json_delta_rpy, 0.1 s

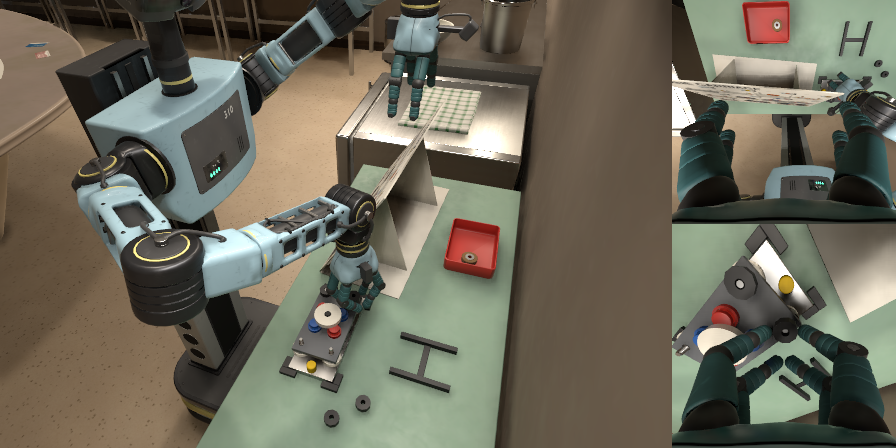R 460 -126 68, 7 -6 -100, 63 77 0, 26, tips 18 -20 131, 19 22 131, -19 9 127, -19 -9 127. L 491 88 401, 0 0 -100, 0 -100 0, 112, tips 19 66 131, 19 -66 131, -19 -66 131, -19 66 131. Base. Camera 640 -609 729, -30 68 -67, 93 37 -5

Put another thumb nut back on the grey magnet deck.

{"right": {"position": {"x": 0.3, "y": 0.3, "z": 1.0}, "rotation": {"roll": 0.1, "pitch": 0.1, "yaw": 2.2}, "grip": 0.30, "thumb": {"thumb_x": 0.0, "thumb_y": 1.7, "thumb_z": 0.0}, "middle": {"middle_x": 0.0, "middle_y": 2.1, "middle_z": 0.9}, "ring": {"ring_x": 0.0, "ring_y": -2.1, "ring_z": 0.9}}}
